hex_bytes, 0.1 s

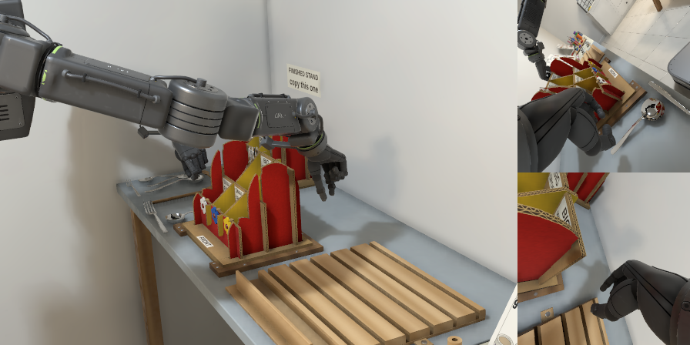R 112 489 1352, 13 98 -14, 51 6 86, 14, tips 13 21 105, 13 58 105, 5 36 62, -8 34 56, -18 33 50. L -195 534 1633, 17 98 8, -45 1 90, 6, tips 15 -26 91, 15 -53 92, 6 -37 63, -8 -34 56, -18 -33 50. Base. Camera 612, -2 31 95, 100 6 0

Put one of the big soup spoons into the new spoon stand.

800800800800800800D3F8008008008008008008008008008008008008008008008407E488E80A82B7F5EC5800800800800800800800800800800800800800800800800800800
